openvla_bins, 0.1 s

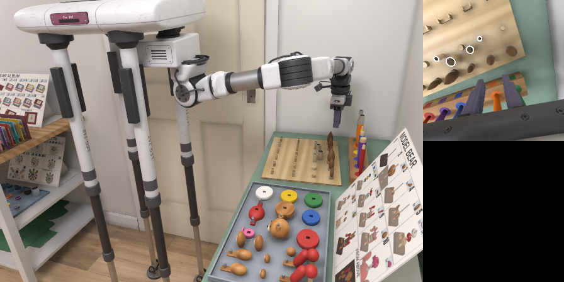R 492 -71 1278, 7 91 42, 46 -40 79, 31. Base. Camera 615, -6 -91 -41

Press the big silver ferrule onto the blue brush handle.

116 139 130 128 133 129 71 128 128 128
